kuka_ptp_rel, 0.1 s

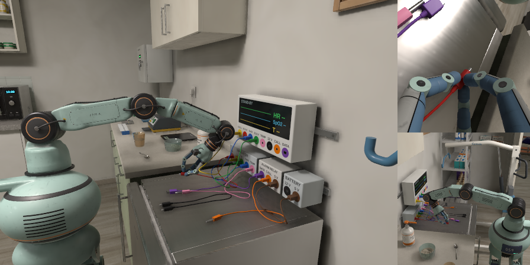R joints 102 75 41 12 107 -114, -113 -527 48, 24 62 -74, 94 3 34, 9, tips 0 -14 146, 8 4 144, -13 8 146. Torso joints 281. Base. Camera -1089 -197 483, 90 -36 -24, -37 -93 0

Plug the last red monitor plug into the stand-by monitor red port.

PTP_REL {A1 0.16, A2 -2.97, A3 3.44, A4 -0.12, A5 -1.96, A6 2.25}
GRIP(0.0)
